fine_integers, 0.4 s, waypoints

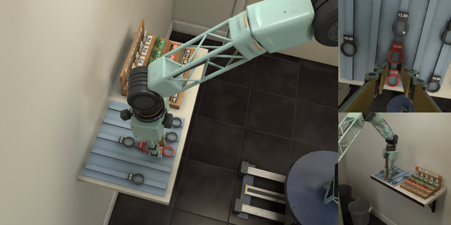R 873 261 22, -14 0 -99, 2 -100 0, 34. Base. Camera 784 750 1146, 7 -48 -87, -97 -24 6
87321,26097,2229,31320,255,-2250,3351,0,0,0

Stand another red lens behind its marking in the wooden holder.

87321,26097,1829,31298,383,-2103,1255,29,5,0
